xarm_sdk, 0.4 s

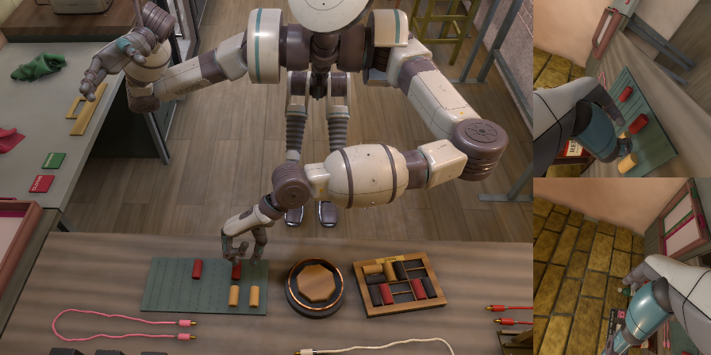R 527 -486 454, 92 37 15, 40 -86 -32, 119, tips 21 -14 152, 30 130 154, 6 130 155. L 777 -188 80, 45 2 -89, -7 100 -1, 12, tips 22 -35 153, 23 -82 155, 9 -54 92. Base. Camera 1211 -49 981, -61 -9 -78, -10 99 -4
right.set_servo_cartesian([526.5, -486.2, 454.4, -64.4, -69.4, -92.1])
right.set_gripper_position(850)
right.move_thumb(21.3, -13.6, 151.9)
right.move_index(29.9, 129.6, 153.6)
right.move_middle(5.7, 130.2, 154.5)
left.set_servo_cartesian([776.9, -187.7, 79.5, -179.1, 27.1, -175.5])
left.set_gripper_position(88)
left.move_thumb(21.6, -35.1, 152.7)
left.move_index(23.4, -81.6, 154.9)
left.move_middle(9.0, -54.1, 92.5)
base.move(0.0, 0.0, 0.0)

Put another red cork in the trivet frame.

right.set_servo_cartesian([526.2, -485.4, 454.7, -64.2, -69.4, -92.1])
left.set_servo_cartesian([779.2, -211.9, 69.4, -179.8, 27.5, -176.6])
left.move_thumb(21.7, -34.9, 152.8)
left.move_index(23.4, -80.8, 154.9)
left.move_middle(8.9, -54.2, 92.4)
base.move(0.0, -0.1, 0.0)
